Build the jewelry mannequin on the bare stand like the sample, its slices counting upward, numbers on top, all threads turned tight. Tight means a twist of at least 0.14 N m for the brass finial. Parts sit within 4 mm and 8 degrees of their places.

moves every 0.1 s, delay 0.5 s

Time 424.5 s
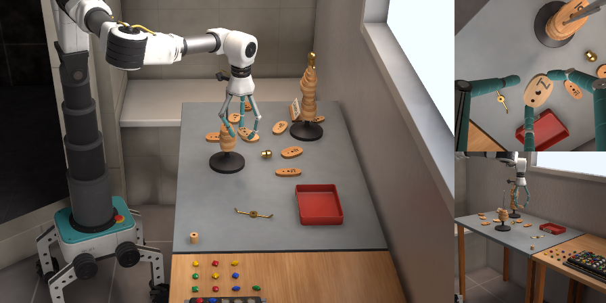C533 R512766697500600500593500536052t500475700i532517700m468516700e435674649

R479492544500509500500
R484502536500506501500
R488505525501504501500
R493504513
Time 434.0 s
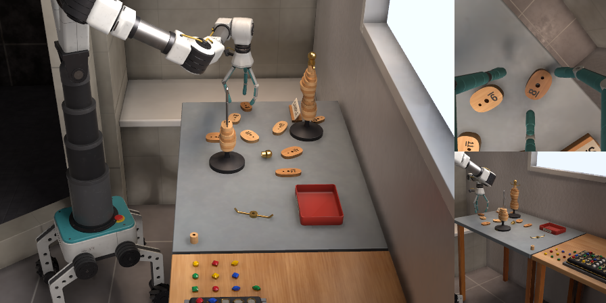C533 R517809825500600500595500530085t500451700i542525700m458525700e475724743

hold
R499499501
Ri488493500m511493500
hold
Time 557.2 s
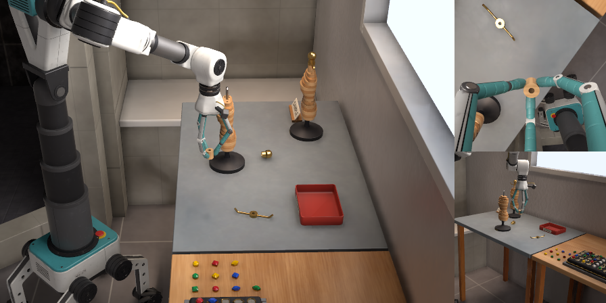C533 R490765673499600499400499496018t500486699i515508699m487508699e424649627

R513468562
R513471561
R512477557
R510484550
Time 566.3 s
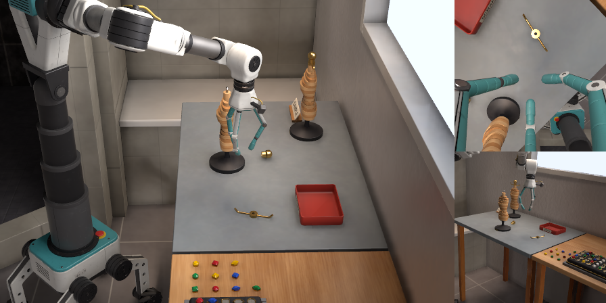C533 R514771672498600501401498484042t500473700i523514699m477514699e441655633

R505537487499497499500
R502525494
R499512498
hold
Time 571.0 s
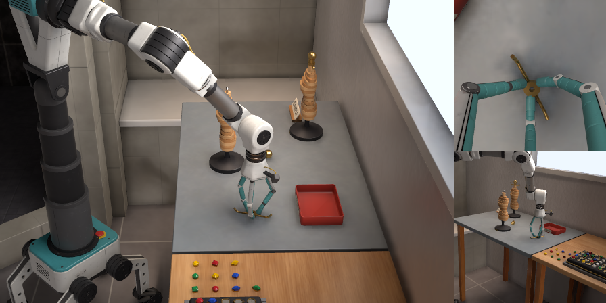C533 R523817655500600500403500475019t500487699i514508699m484510699e460674644

R495443518500518500500
R494435525501523500500e478480484
R494432532501528500500e478484485
R493433536501531500500e483488489
R493436540501533501500
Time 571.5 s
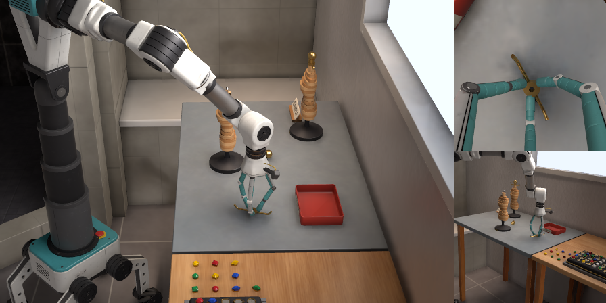C533 R523812656500600500403500477019t500487699i514508699m484509699e458672643

R493438543501533501500
R494440546501534501500
R493441549501534501500
R492444551501533502500i487494495m515492494
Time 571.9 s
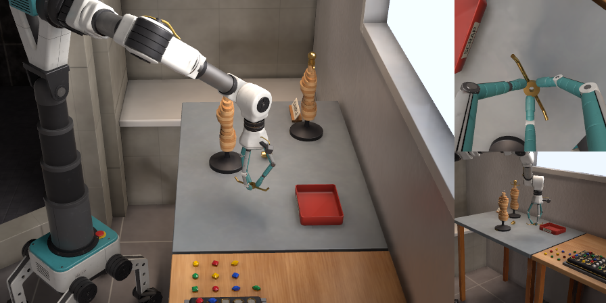C533 R521791663501600501400501503019t500487699i514509699m484509699e450663637

R490446552501531502500
R485449553501528502500
R479451554501524501500e512511506
R472458554501516501500e513512507
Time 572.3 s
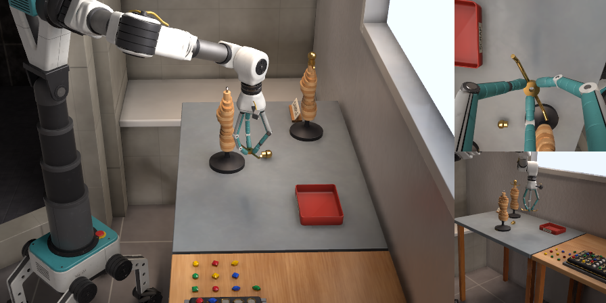C533 R519767680501600501411500547019t500487699i514509699m484509699e445659634

R469466555501509500500
R470481553
R474494549t500508498m515493495
R481503538500500501500
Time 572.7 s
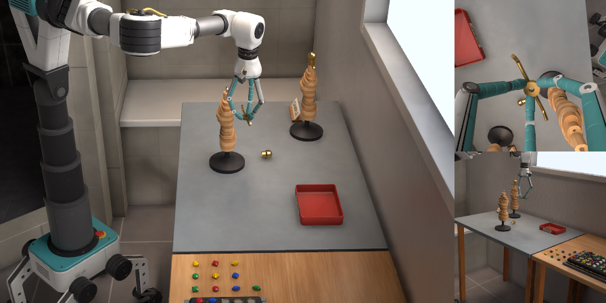C533 R516751696500600502431498573019t500487699i514509699m484509699e447660636

R488506525
R494504513
hold
hold
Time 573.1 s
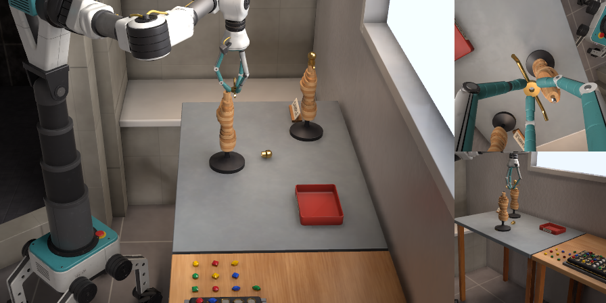C533 R507738715501600503443498582019t500487699i514509699m484509699e452664639

R498499500
hold
hold
hold
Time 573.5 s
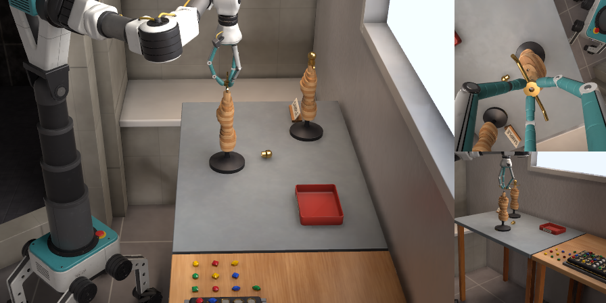C533 R502740726500600503443498582019t500487699i514509699m484510699e458667643

hold
hold
Rt499508497m516492494
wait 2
R498500500
R498502499499500499500
R498503499
R498504500
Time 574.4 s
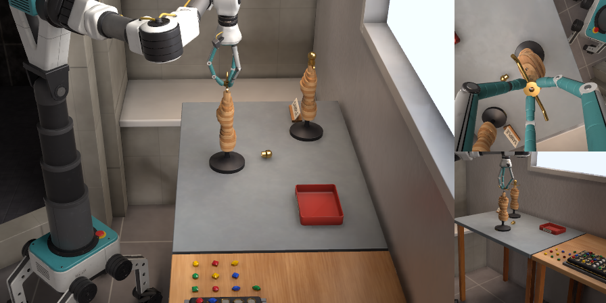C533 R502740726500600503443497582019t500487699i514509699m484510699e458667643

R498504500
R498505500
R498504500
R498504501
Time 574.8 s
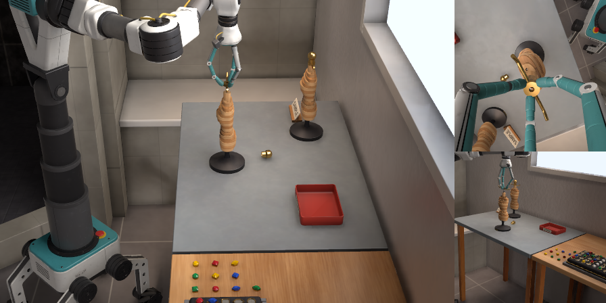C533 R502741726500600503443498582019t500487699i514509699m484510699e458667643

R498504501
R499505500
R499505500
R499505500
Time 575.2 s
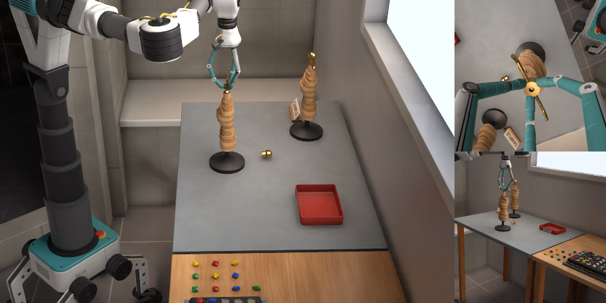C533 R502743726500600502443499582019t500487699i514509699m484510699e458667643

R498503500
hold
hold
hold
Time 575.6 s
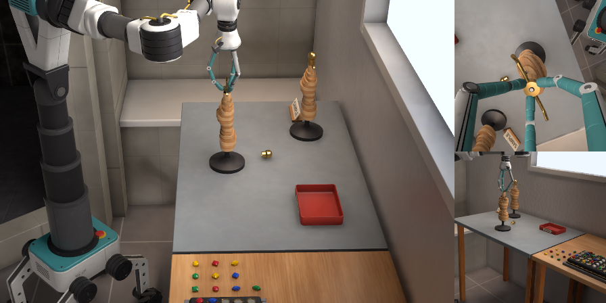C533 R502745726500600502443498582019t500487699i514509699m484510699e458667644

R498499500t500504499i493497498m508496497
Rt500501500i500500501m500500501
Rt500499500i501500500m499500500
Rt500498500i501501500m499501500
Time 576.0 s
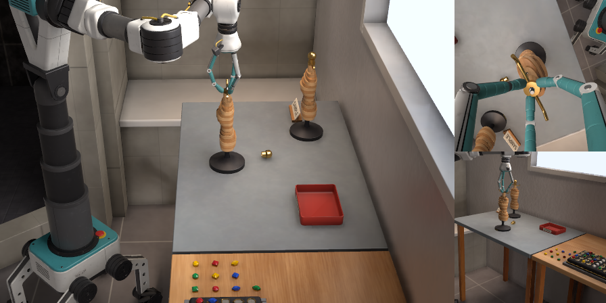C533 R502747726500600502443499582021t500487699i515509699m483510699e459667644

Rt500498499i502501499m499501499
Rt500497500m498501500
Rt500489500i507504500m493504500
Rt500485501i511506501m489506501
Ri509505500m492504500
Rm497501500
Ri501500500
hold
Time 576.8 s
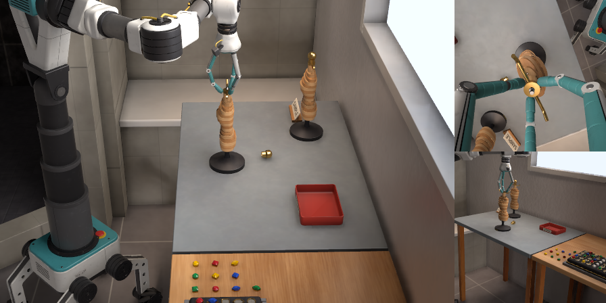C533 R502747726500600502443498582025t500484699i517510699m481511699e458667644

R499495501m501500500
R500489501
R505480502500497501500
R514472504499492501500
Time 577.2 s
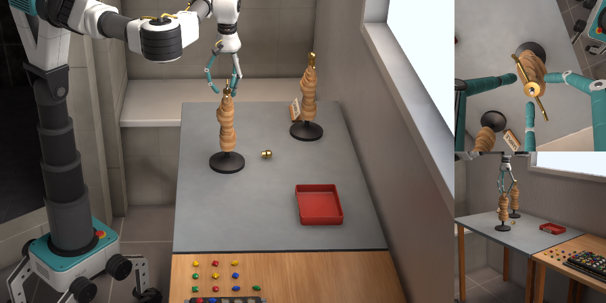C533 R502747726500600502443498582050t500469699i527516699m472516699e458667644

R526471507499487501500
R537478510499483502500
R544494510500480502500
R546512511500477502500
R543531510500473502500
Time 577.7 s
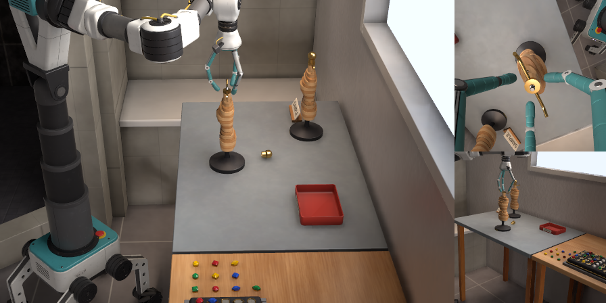C533 R503743726500600502441498581050t500469699i527515699m473516699e460668645

R539547510500468503500
R533559510501465503500
R528566510501464503500
R522569509502465503500
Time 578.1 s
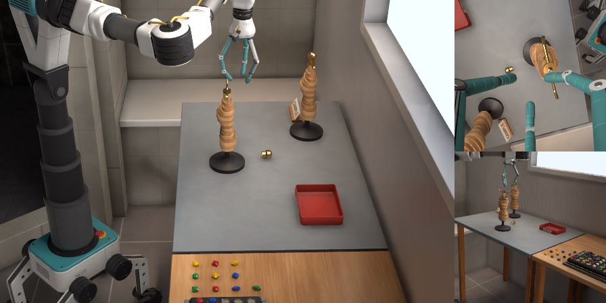C533 R515737729497600501428497570050t500469699i527515699m473516699e466673651

R518571508502466503500e512528530
R515572507502470503500
R514572507502476502500
R510568506502483501500
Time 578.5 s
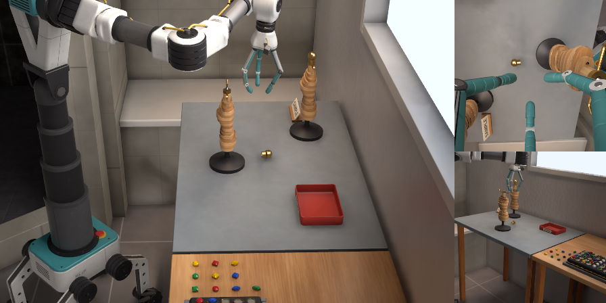C533 R529751732492600500408493539050t500469699i527515699m473516699e474683662

R507561504
R504549502
R501535501
R500520501
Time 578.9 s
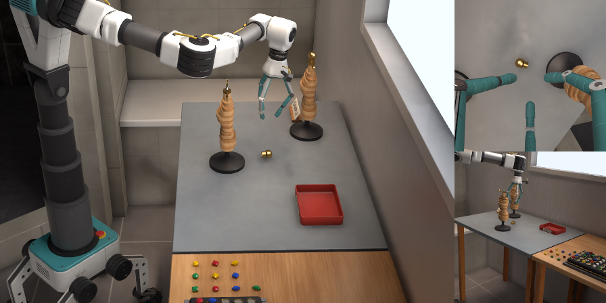C533 R537777735487599498401487500049t500469699i527515699m473516699e479693673

hold
hold
hold
hold
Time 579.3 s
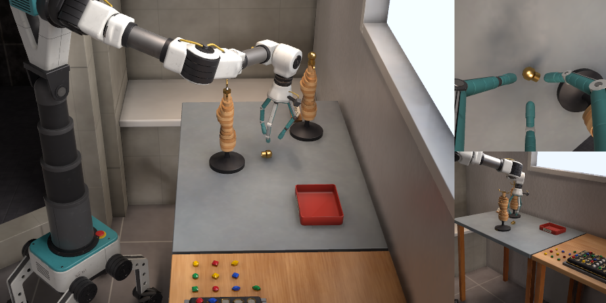C533 R540799737485599498402485484049t500469699i527515699m473516699e480703682

hold
R498503500
R498509500500499500500
R498518500
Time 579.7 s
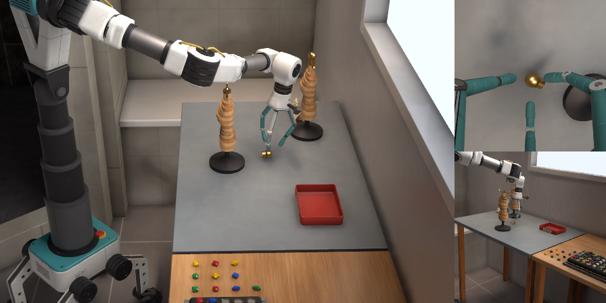C533 R541805737486599498402486485049t500469699i527515699m473516699e480705684

R499523500500499500500
R499522500
R499517500
R498509500
R498503500
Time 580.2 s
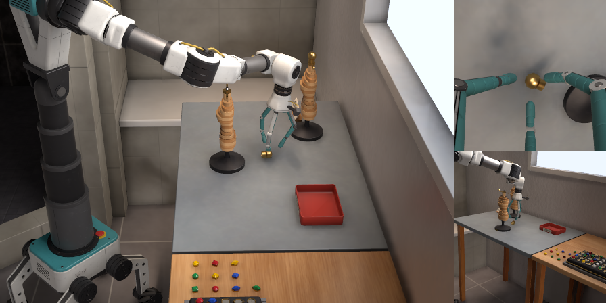C533 R540808737486599498402486484049t500469699i527515699m473516699e480707685

hold
hold
hold
Ri488493500m512493500
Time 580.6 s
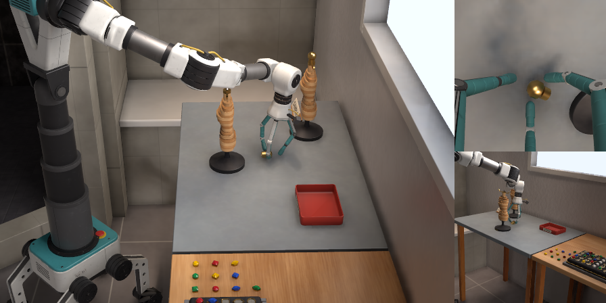C533 R541815737486599498402486483049t500469699i527515699m473516699e480710688

hold
Ri491495500
Ri493497499m507496499
Ri489496498m511495498
Ri485495497m515494497
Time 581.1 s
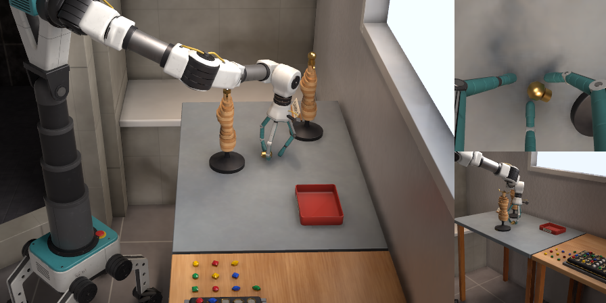C533 R541815737486599498402486483049t500469699i527515699m473516699e480710688

Ri482495496m518495496
Ri479495494m520496495
Ri478496493m523497493
hold
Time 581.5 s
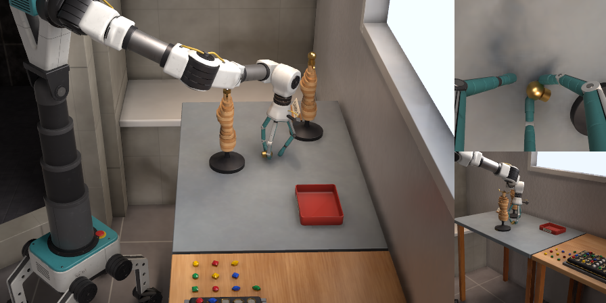C533 R541815737486599498402486483037t500469699i519510700m480510700e480710688

hold
R498493501
R497486502500500498500
R493473509499501493500
R487464518498503487500
R477459532496505479500
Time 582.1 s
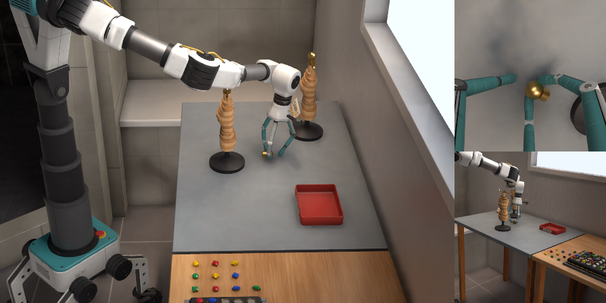C533 R541815737486599498402486483035t500469699i518509701m481508701e480710688

R468460543496507473500
R462466551497507468500e498498493
R459473553498508465500
R456481552499508464500
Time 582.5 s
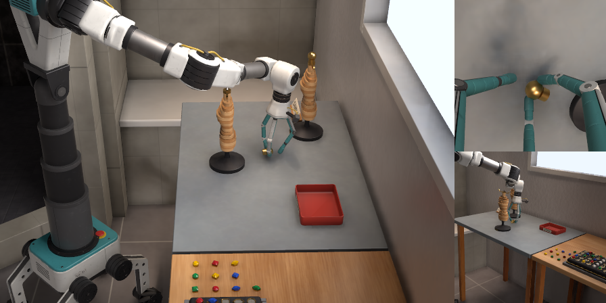C533 R540812738489599497402488484035t500469699i518508701m481508701e479708685

R454487550500508464500
R452495547501507463500
R449505543502507463500
R447519540502506463500
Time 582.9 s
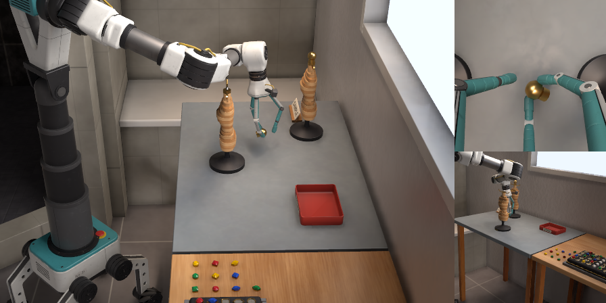C533 R532797753524597491403523491035t500469699i518509701m481508701e478705679

R449531536502505464500
R457539530502503468500
R467541523502502474500
R480534514502501482500
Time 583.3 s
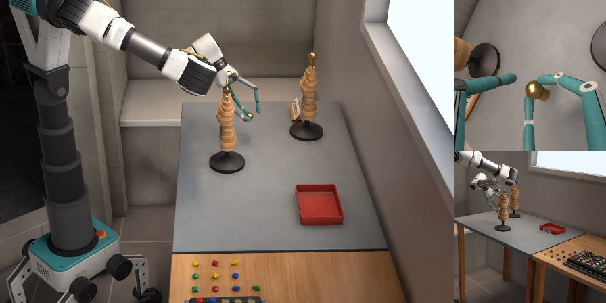C533 R519793770561578486421562499035t500469699i518509701m481508701e476722693

R490524507502500489500
R497513502501500495500
hold
hold
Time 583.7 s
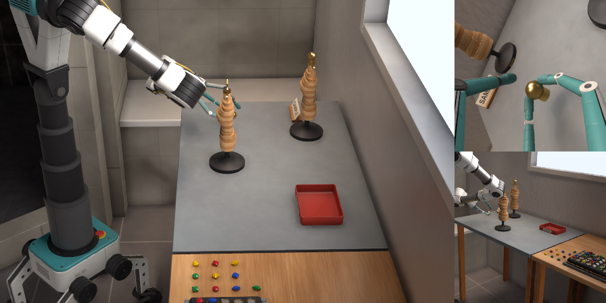C533 R504802782586547483453588505035t500469699i518509701m482508701e464742713

hold
hold
hold
R499500500
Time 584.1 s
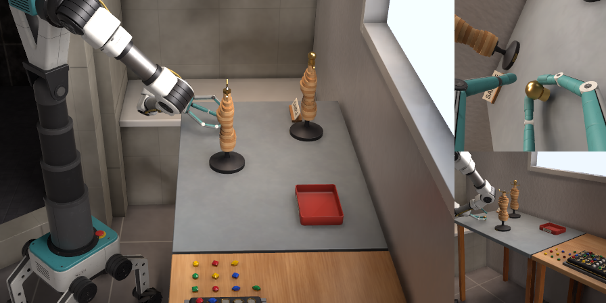C533 R501809785592536483465593506035t500469699i518509701m482508701e459747718

R499501500
R498503500
R498503500
R498504500
R499503500
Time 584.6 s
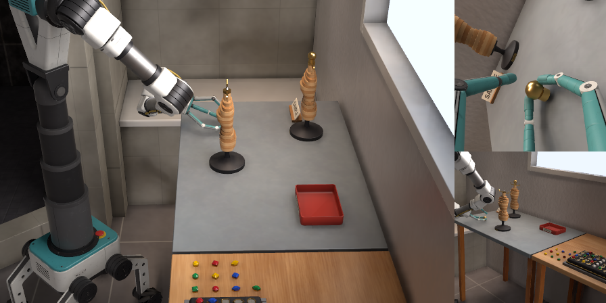C533 R501810785592536483465593506035t500469699i518509701m482508701e459747718

hold
R499498500
hold
hold
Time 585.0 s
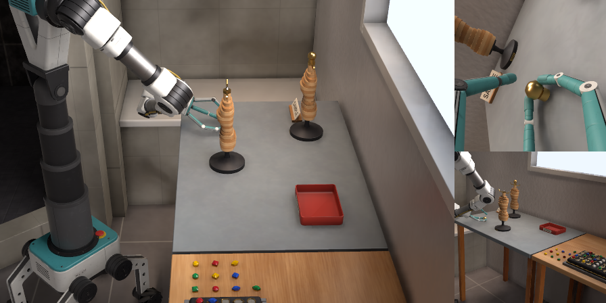C533 R501812785592536483465593507034t500469699i518508700m482508701e458748718

hold
hold
hold
Ri498501500m502501500
